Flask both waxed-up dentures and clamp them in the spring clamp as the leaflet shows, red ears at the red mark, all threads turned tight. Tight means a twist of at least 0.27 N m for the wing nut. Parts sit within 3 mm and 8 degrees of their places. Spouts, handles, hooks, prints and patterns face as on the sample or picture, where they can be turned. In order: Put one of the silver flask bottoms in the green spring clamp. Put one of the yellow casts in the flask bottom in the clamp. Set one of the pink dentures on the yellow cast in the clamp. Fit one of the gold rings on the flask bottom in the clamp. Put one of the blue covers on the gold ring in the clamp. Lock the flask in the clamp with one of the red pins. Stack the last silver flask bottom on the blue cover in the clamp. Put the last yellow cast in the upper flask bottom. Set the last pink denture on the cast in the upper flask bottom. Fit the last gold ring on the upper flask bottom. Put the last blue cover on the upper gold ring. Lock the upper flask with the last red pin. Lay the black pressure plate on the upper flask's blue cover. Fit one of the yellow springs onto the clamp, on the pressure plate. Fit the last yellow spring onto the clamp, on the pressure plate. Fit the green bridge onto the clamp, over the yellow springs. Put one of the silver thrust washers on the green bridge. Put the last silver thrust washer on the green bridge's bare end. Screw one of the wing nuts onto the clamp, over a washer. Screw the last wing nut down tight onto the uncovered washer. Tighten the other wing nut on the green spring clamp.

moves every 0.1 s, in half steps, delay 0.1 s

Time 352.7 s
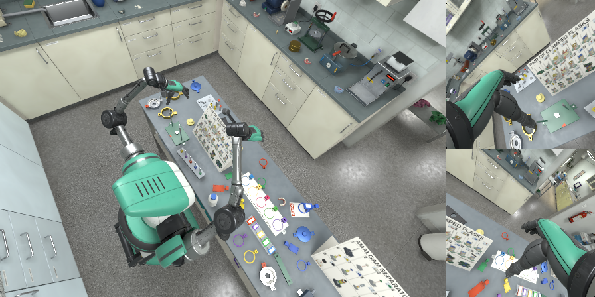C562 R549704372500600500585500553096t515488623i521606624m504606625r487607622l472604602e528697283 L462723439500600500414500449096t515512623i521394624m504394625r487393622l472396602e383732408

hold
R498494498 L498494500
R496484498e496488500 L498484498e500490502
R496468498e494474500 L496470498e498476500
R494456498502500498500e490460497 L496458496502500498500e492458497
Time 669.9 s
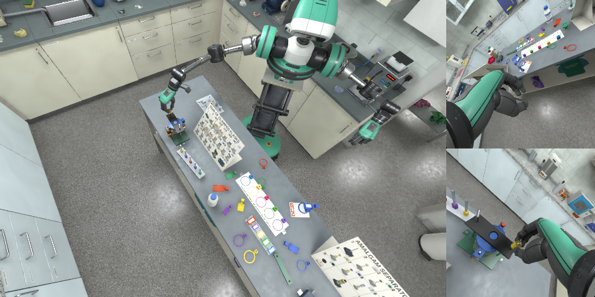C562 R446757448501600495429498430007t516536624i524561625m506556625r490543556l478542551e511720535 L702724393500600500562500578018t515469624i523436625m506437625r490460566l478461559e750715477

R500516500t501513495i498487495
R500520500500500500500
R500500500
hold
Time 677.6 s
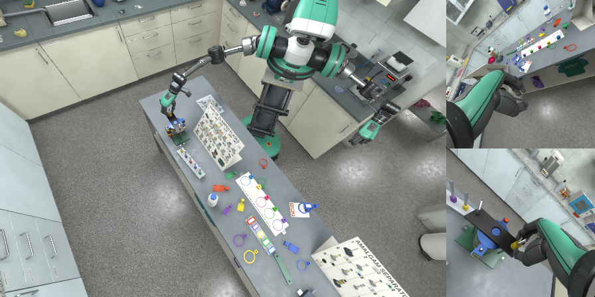C562 R446764448500600498429498430021t515530624i524567626m506565625r490542559l478541553e512722535 L702724393500600500562500578018t515469624i523436625m506437625r490460566l478461559e750715477

Ri500499500r501497504l501499503
R500488500r501498503l500500502
R500470500r500499503l500500502
R508442505500496500500t500498500i500502500m500502500
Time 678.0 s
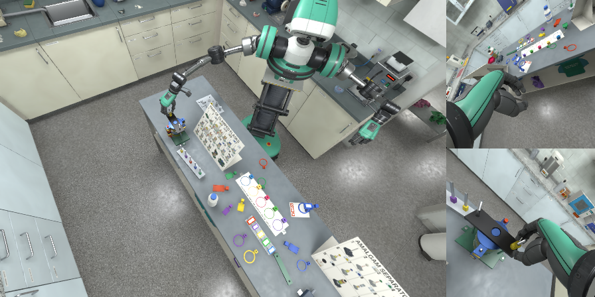C562 R446762448500600498429498430022t515528625i524565626m506566625r491539563l478540557e512722535 L702724393500600500562500578018t515469624i523436625m506437625r490460566l478461559e750715477

R517418513502490500500r500501503l501499502
R532428526502478500500r500501502e487454551
R550464539500464500500e484426585
R563496546500456498500e490382600
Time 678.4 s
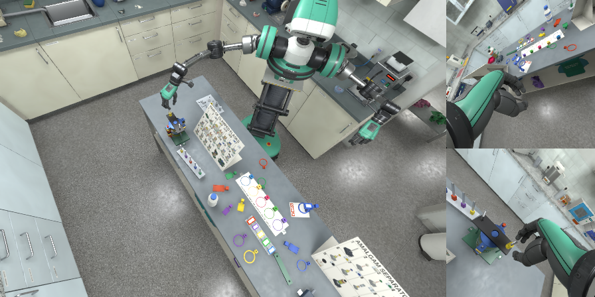C562 R452749452499600498440498420026t515526625i524567626m506568626r490540566l479539559e509712545 L702724393500600500562500578018t515469624i523436625m506437625r490460566l478461559e750715477

R573514549502452498500e503342582
R575528555502452498500e514350555
R574542563502452498500
R576550571500448498500
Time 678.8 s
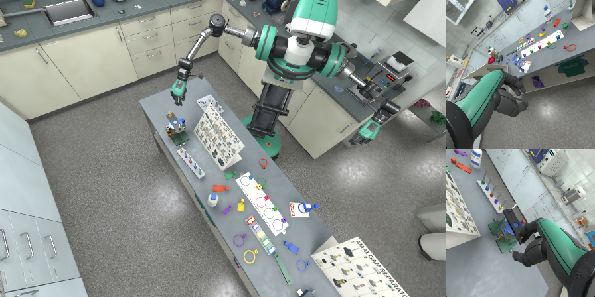C562 R465753462500600500467500406026t515526625i524567626m506568626r490540566l479539559e510689556 L702724393500600500562500578018t515469624i523436625m506437625r490460566l478461559e750715477

R583560578500442498500
R587562580500436498500
R591562576502432498500
R593562574502430498500
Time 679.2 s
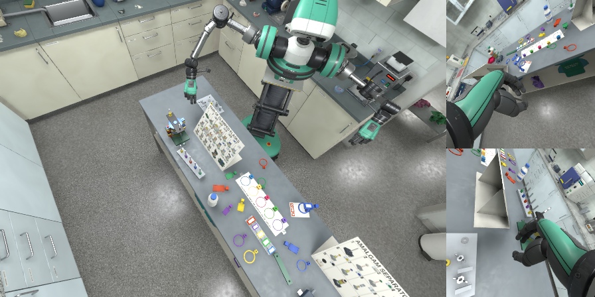C562 R485765479501600500515500401026t515526625i524567626m506568626r490540566l479539559e515681568 L702724393500600500562500578018t515469624i523436625m506437625r490460566l478461559e750715477

R596562572502430500500
R590560568502434500500
R584560564502438500500
R565560550502450498500
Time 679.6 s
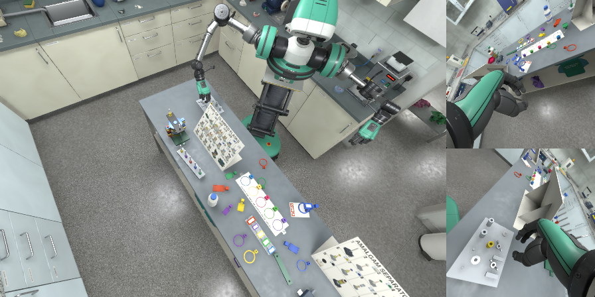C562 R501776491500600501554501416026t515526625i524567626m506568626r490540566l479539559e517682572 L702724393500600500562500578018t515469624i523436625m506437625r490460566l478461559e750715477

R546556535502466498500
R523546518502482500500
R507534508
R500518502
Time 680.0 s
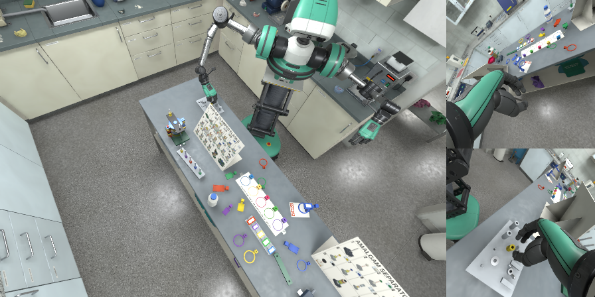C562 R510787498500600502571501429026t515526625i524567626m506568626r490540566l479539559e515685571 L702724393500600500562500578018t515469624i523436625m506437625r490460566l478461559e750715477

hold
hold
hold
R502510496498498498500
R503520492
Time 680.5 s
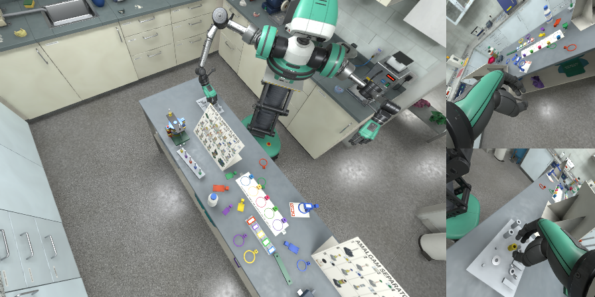C562 R510788498500600502570501429026t515526625i524567626m506568626r490540566l479539559e515686571 L702724393500600500562500578018t515469624i523436625m506437625r490460566l478461559e750715477

R502528494498498498500
R500530498
R500526500
R500518500
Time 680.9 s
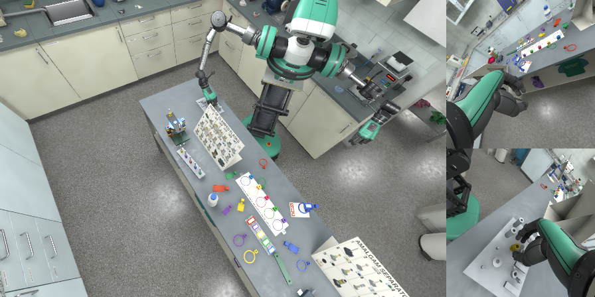C562 R510795497502600500571499430026t515526625i524567626m506568626r490540566l479539559e513690568 L702724393500600500562500578018t515469624i523436625m506437625r490460566l478461559e750715477

R500510500
hold
hold
Rt500504500i500496500m500497500
Rt500506500i500494500m500495500
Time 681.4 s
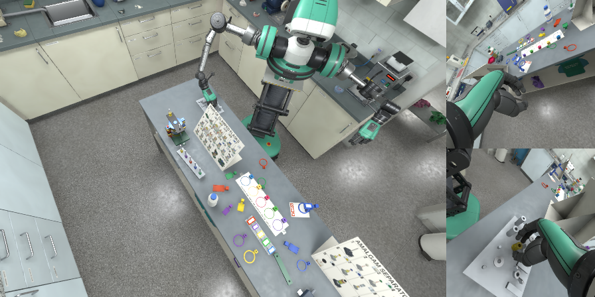C562 R510796497501600500571499430026t515526625i524567626m506568626r490540566l479539559e513691567 L702724393500600500562500578018t515469624i523436625m506437625r490460566l478461559e750715477

Rt500506500i500494500m500495500
Rt500505500i500494500m500494500
Rt500505500i500494500m500495500
Rt500505500i500494500m500494500
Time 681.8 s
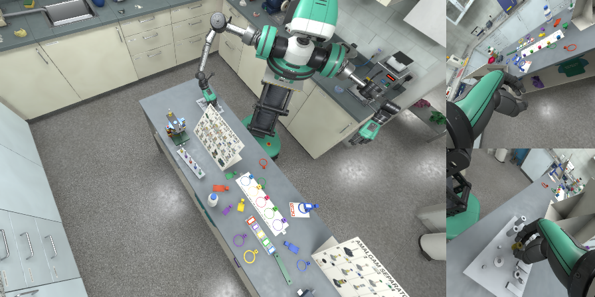C562 R510796497501600500571499430014t515532625i524561626m506562626r490540566l479539559e513691567 L702724393500600500562500578018t515469624i523436625m506437625r490460566l478461559e750715477

Rt500502499i500498499m500499499
Rt501509497i499496498m500497498r500500499
Rt502516495i498493497m500494497r500500497l500500497
Rt502519493i498491496m500492496
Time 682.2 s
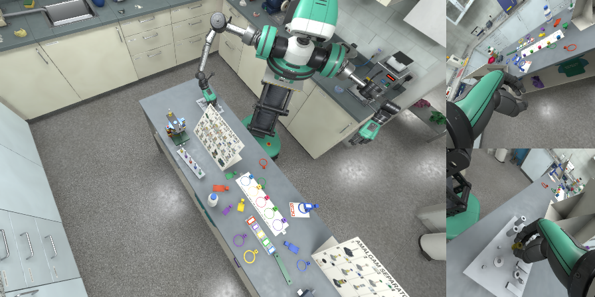C562 R510796497501600500571499430010t515533625i524558626m506559625r490540566l479539559e513691567 L702724393500600500562500578018t515469624i523436625m506437625r490460566l478461559e750715477

Ri498491497r500500497
Ri498490497m500491496r500500497l501501498
Rl501501498
Rr500500497l501501498
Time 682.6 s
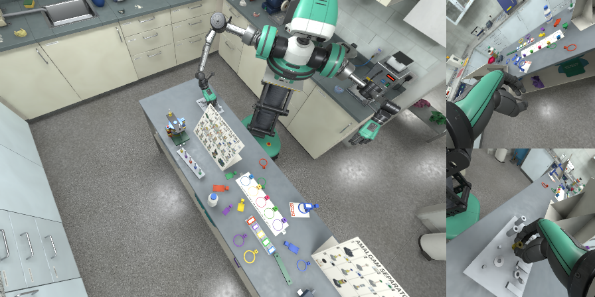C562 R510796497501600500571499430008t515536624i524558626m507559625r490540561l479540556e513691567 L702724393500600500562500578018t515469624i523436625m506437625r490460566l478461559e750715477

Rr500500497l500500498
R500496500
R500478500t503517494m499491496r500501498l500500498
R498456496500502500500
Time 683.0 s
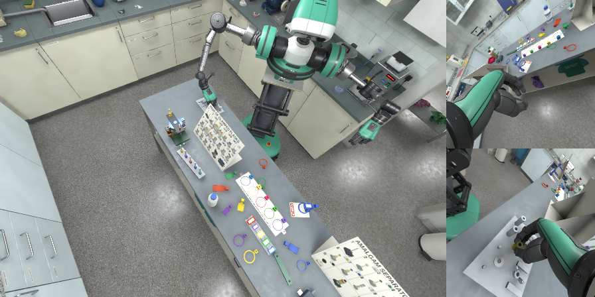C562 R510795497501600500571499430008t514535624i524558626m507559625r490540559l479540553e513690568 L702724393500600500562500578018t515469624i523436625m506437625r490460566l478461559e750715477

R487430481500510500500
R470414462500522500500r499501499l500501499
R450414437500536500500
R437424416498546500500
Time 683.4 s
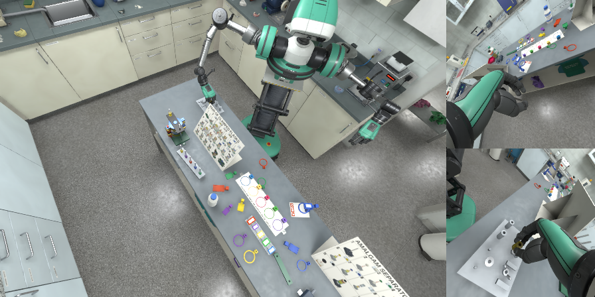C562 R506781491501600500563500423008t515535624i524558626m506559625r490541557l479541552e515685570 L702724393500600500562500578018t515469624i523436625m506437625r490460566l478461559e750715477

R430432405498552500500i498490496r500501499
R430434399498558500500
R437436396498562500500
R443438392498564502500
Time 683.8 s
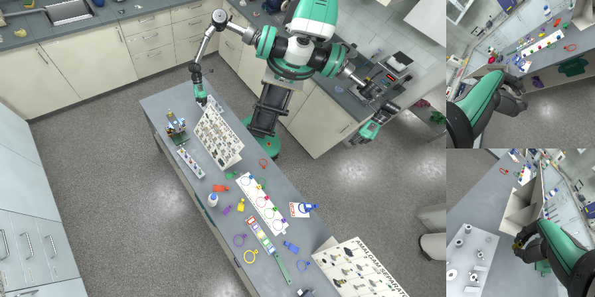C562 R493768474501600500535500406007t515535624i525557626m506559625r490542556l478541551e513687566 L702724393500600500562500578018t515469624i523436625m506437625r490460566l478461559e750715477

R445438390498566502500
R445438390498568502500
R441440390498570502500
R439440392498570502500
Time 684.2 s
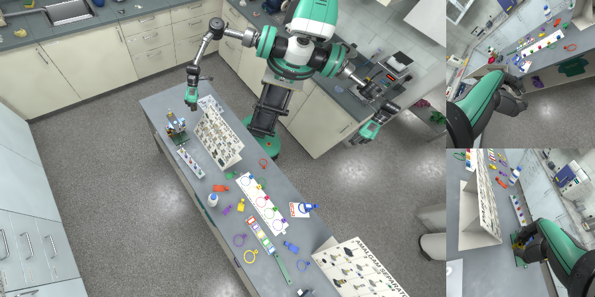C562 R482756452500600499489499401007t515535624i525557626m506559625r490542556l478541551e509696555 L702724393500600500562500578018t515469624i523436625m506437625r490460566l478461559e750715477

R439442394498568502500
R444448400500564502500
R454468413500554502500t504517494r500501499
R464490432502542504500
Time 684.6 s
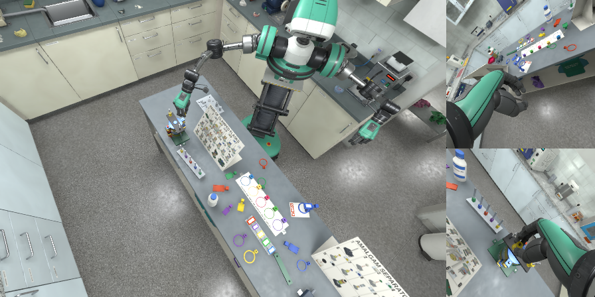C562 R468743428500600498440499420007t515535624i525557626m506559625r490542556l478541551e511713524 L701724393500600500562500578018t515469624i523436625m506437625r490460566l478461559e750715477

R480512461502524504500
R493522486
R498518500
R500508502500500502500
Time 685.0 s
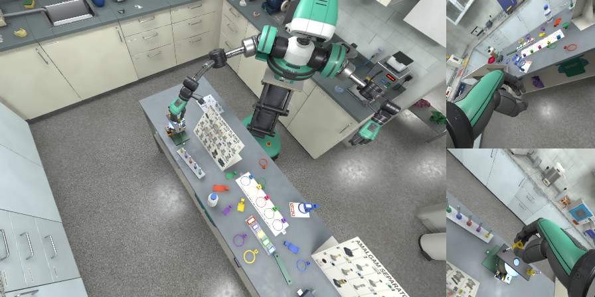C562 R464745421499600499429499430007t516535624i525557626m506558625r490543556l478541551e514713516 L702724393500600500562500578018t515469624i523436625m506437625r490460566l478461559e750715477

hold
hold
hold
R500498500
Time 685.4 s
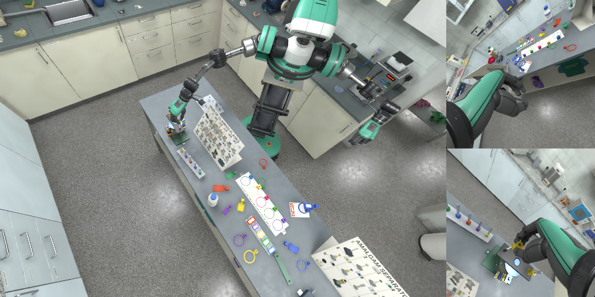C562 R464746421498600499429498430007t516535624i525557626m506558625r490543556l478541551e514714517 L702724393500600500562500578018t515469624i523436625m506437625r490460566l478461559e750715477

hold
R498504500496500498500
R498510500492500495500
R498512500492500495500
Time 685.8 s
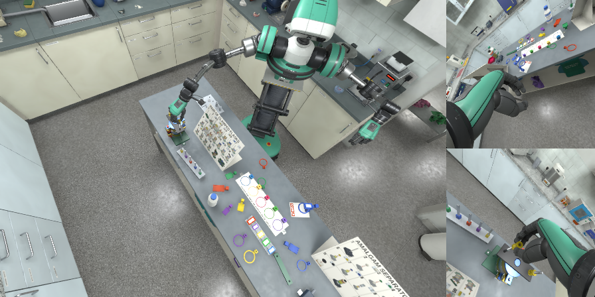C562 R464747421499600498429498430007t516535624i525557626m506558625r490543556l478541551e514714517 L702724393500600500562500578018t515469624i523436625m506437625r490460566l478461559e750715477

R500510500
R500510500
R500510500
R500512500
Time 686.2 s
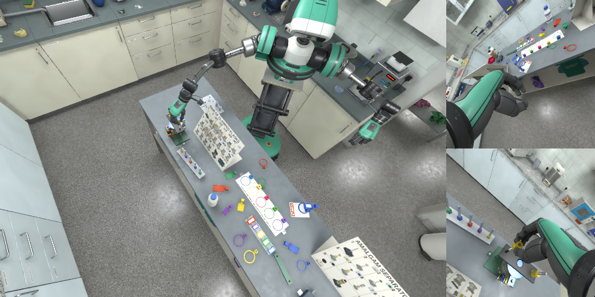C562 R464749421501600495429497430007t516535624i525557626m506558625r490543556l478541551e514715518 L702724393500600500562500578018t515469624i523436625m506437625r490460566l478461559e750715477

R500512500
R500514500
R500512500
R500512500
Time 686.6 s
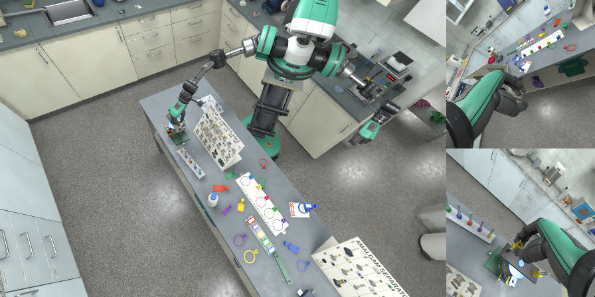C562 R464752421501600495429497430008t516535624i525557626m506558625r490543556l478541551e514716518 L702724393500600500562500578018t515469624i523436625m506437625r490460566l478461559e750715477

R500510500
R502510500
R502512500
R500512500i497489496m500493497
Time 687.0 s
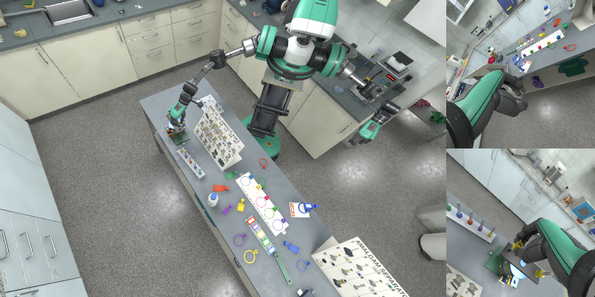C562 R464754421501600495429497430008t516535624i525557626m506558625r490543556l478541551e514717518 L702724393500600500562500578018t515469624i523436625m506437625r490460566l478461559e750715477

R500512500
R500510500
R500512500
R500512500
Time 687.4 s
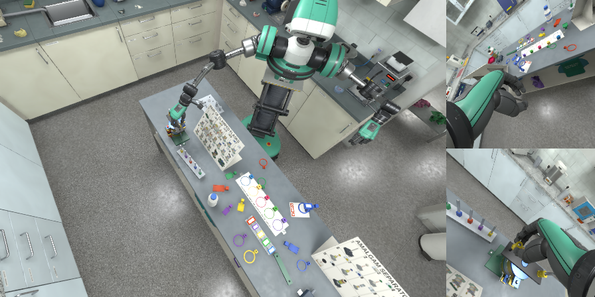C562 R464756421501600495429497430008t516535624i524557626m507559625r490543556l478541551e514718519 L702724393500600500562500578018t515469624i523436625m506437625r490460566l478461559e750715477

R500512502
R500500500
R500498500
hold
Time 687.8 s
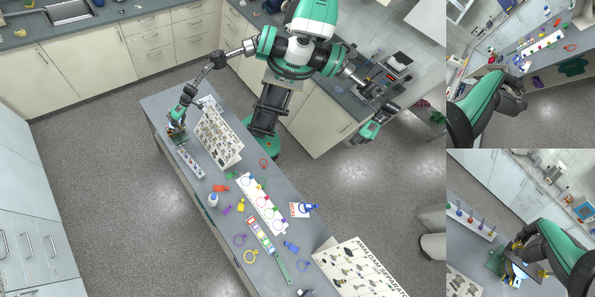C562 R464757421501600495429497430008t516535624i524557626m507559625r490543556l478541551e514718519 L702724393500600500562500578018t515469624i523436625m506437625r490460566l478461559e750715477

hold
hold
hold
hold
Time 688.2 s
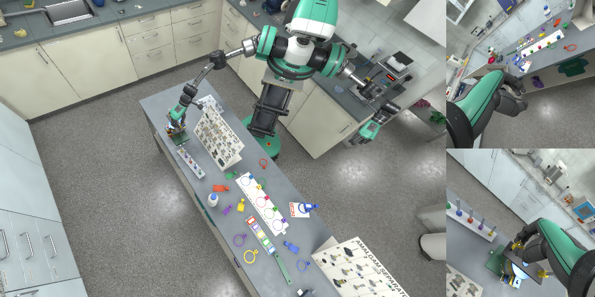C562 R464757421501600495429497430008t516535624i524557626m507559625r490543556l478541551e514718519 L702724393500600500562500578018t515469624i523436625m506437625r490460566l478461559e750715477

hold
hold
R500502500
R498506500
R500510502
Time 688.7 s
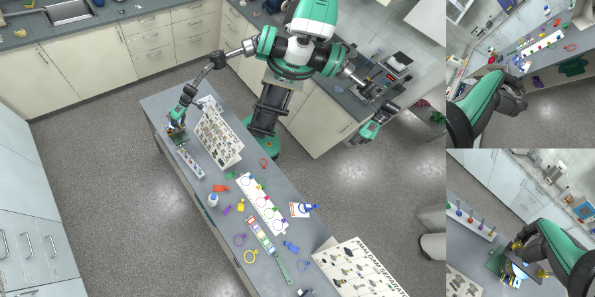C562 R464757421501600495429497430008t516535624i524557626m507559625r490543556l478541551e514718519 L702724393500600500562500578018t515469624i523436625m506437625r490460566l478461559e750715477

R500514502
R498500500
hold
hold
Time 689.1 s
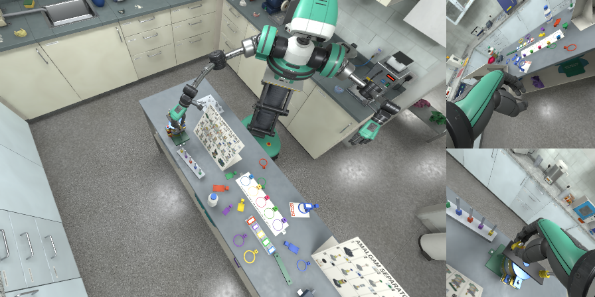C562 R463758421501600495429497430008t516535624i524557626m507559625r490543556l478541551e514718519 L701724393500600500562500578018t515469624i523436625m506437625r490460566l478461559e750715477

hold
hold
hold
hold
R502498502
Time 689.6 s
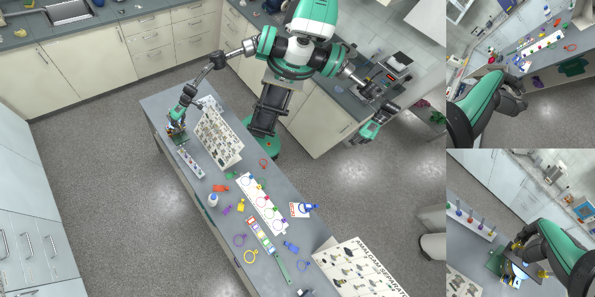C562 R464757421501600495429497430008t516535624i524557626m507559625r490543556l478541551e514718518 L702724393500600500562500578018t515469624i523436625m506437625r490460566l478461559e750715477

hold
R502502502
R502506500
R502510500
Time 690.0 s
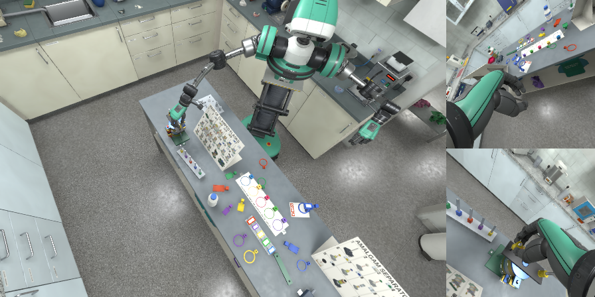C562 R464757421501600495429497430008t516535624i524557626m507559625r490543556l478541551e514718519 L702724393500600500562500578018t515469624i523436625m506437625r490460566l478461559e750715477

R502512500
R500512500
R500512500
R500512500
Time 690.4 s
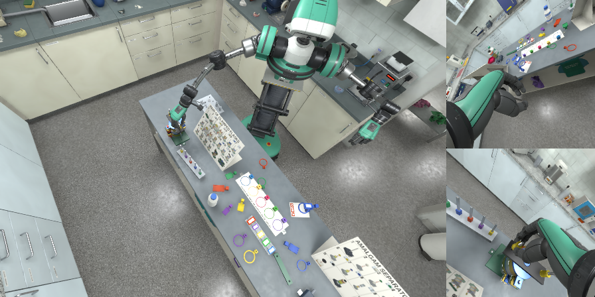C562 R464760421501600495429497430008t516535624i524557626m507559625r490543556l478541551e514719519 L702724393500600500562500578018t515469624i523436625m506437625r490460566l478461559e750715477

R500512500
R500512500
R500512500
R500510500
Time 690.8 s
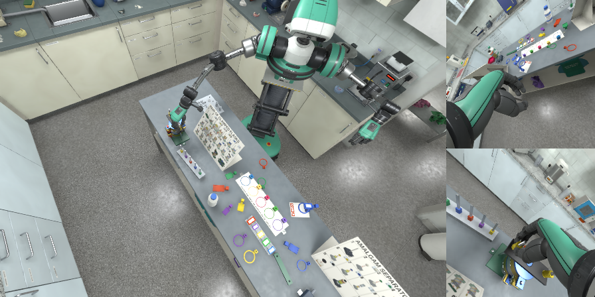C562 R464763421501600495429497430008t516535624i524557626m507559625r490543556l478541551e515720519 L702724393500600500562500578018t515469624i523436625m506437625r490460566l478461559e750715477

R500508500
hold
hold
R502500502
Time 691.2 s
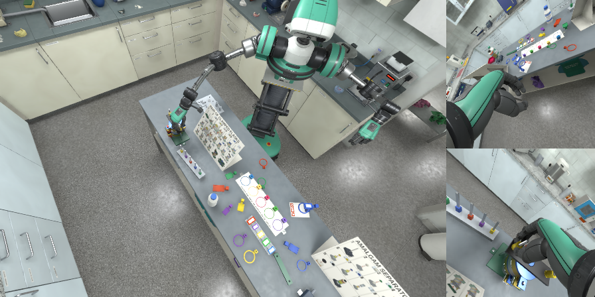C562 R464764421501600495429497430008t516535624i524557626m507559625r490543556l478541551e515720519 L702724393500600500562500578018t515469624i523436625m506437625r490460566l478461559e750715477

hold
hold
Rt501509497i498494498m500496498
Rt500501500i500499500m500499500
R500498500t500499500i500501500m500501500
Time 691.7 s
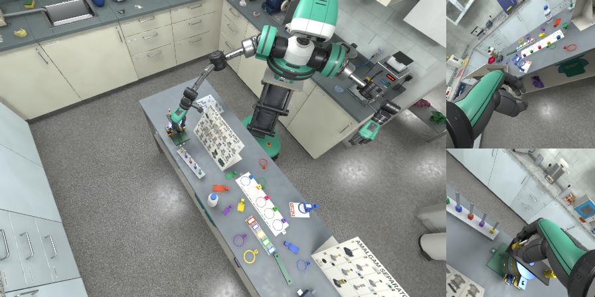C562 R464764421501600495429497430008t515535624i524558626m507559625r490543556l478541551e515720519 L702724393500600500562500578018t515469624i523436625m506437625r490460566l478461559e750715477

Rt500499500i500501500m500501500
R500500500t500498500i500502500m500502500
Rt501498500i500503500m500503500
Rt500495500i500507499m500506500r500499502l500499502
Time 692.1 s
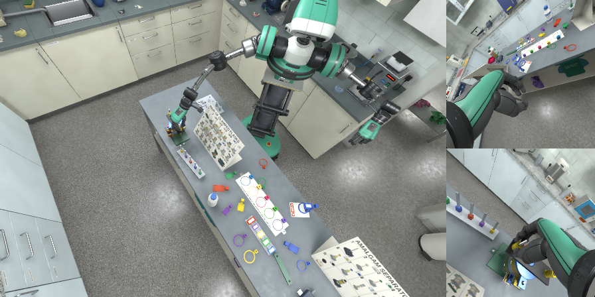C562 R464764421501600495429497430012t515533624i524560626m507561626r490543556l478541551e515720519 L702724393500600500562500578018t515469624i523436625m506437625r490460566l478461559e750715477

Rt500496500i499506499r500498506l500499503
Ri499503500m500502500r500499505
Rr500499503l501499505
Rr500500502
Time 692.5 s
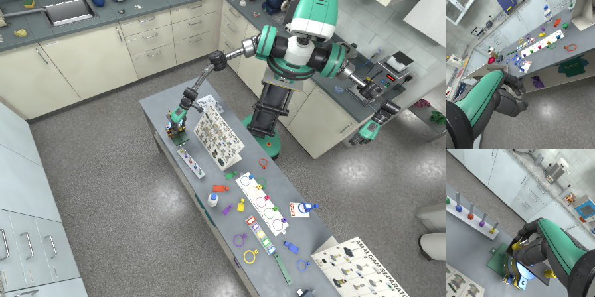C562 R464764421501600495429497430023t515528624i524566626m507566625r490541561l478540554e515720519 L702724393500600500562500578018t515469624i523436625m506437625r490460566l478461559e750715477

Rr500500502l500499504
R500492500r500500502l500500502
R500476500r500500502l500500502
R500456500r500500502
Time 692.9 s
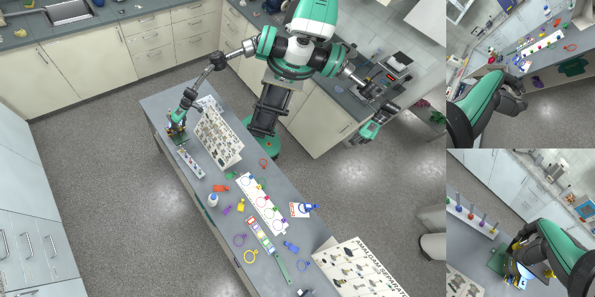C562 R464764421501600495429497430022t515528624i524566626m507566625r490541563l478539559e515720519 L702724393500600500562500578018t515469624i523436625m506437625r490460566l478461559e750715477

R500440502
R500434502t500496500i500504500m500504500r500499501
R502438500t500492500i500508500m500508500r500499501
R502452500
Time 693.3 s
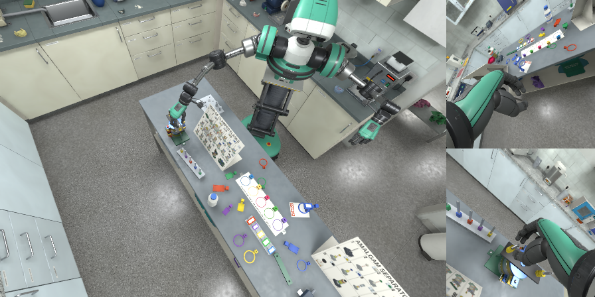C562 R464751421501600495429497430026t515526625i524568626m507568625r490541565l478539560e514716518 L702724393500600500562500578018t515469624i523436625m506437625r490460566l478461559e750715477

R500468500
R500482500
R500492500
hold
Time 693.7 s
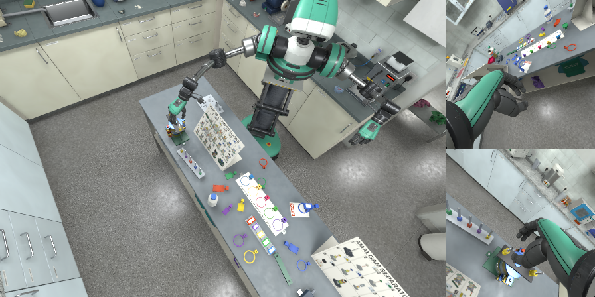C562 R464746421501600495429497430038t515521624i524573626m507573626r490540566l478539560e514715518 L702724393500600500562500578018t515469624i523436625m506437625r490460566l478461559e750715477

hold
hold
B501501501
B505503503
B510506506
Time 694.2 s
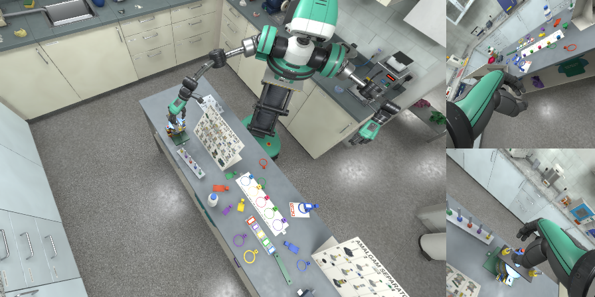C562 R464745421501600495429497430038t515520624i524573626m507574626r490540566l478539560e514715517 L702724393500600500562500578018t515469624i523436625m506437625r490460566l478461559e750715477

B517509510
B523513514
B528516517
B532519520
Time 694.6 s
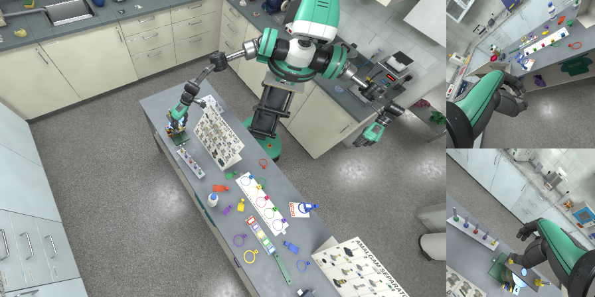C562 R470745407501600495431497428038t515520624i524573626m507574626r490540566l478539560e517715502 L708724387500600499560500580018t515469624i523436625m506437625r490460566l478461559e755715471

B535521522
B538523524
B540524526
B542525527
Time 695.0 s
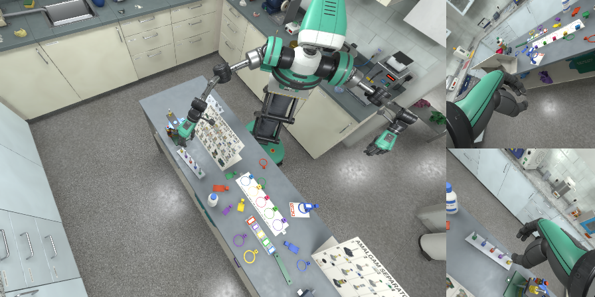C562 R481745384501600495435497424038t515520624i524573626m507574626r490540566l478539560e522715484 L720724377500600500555500583018t515469624i523436625m506437625r490460566l478461559e761715465

B543525527
B542525526
B541524525
B538523524
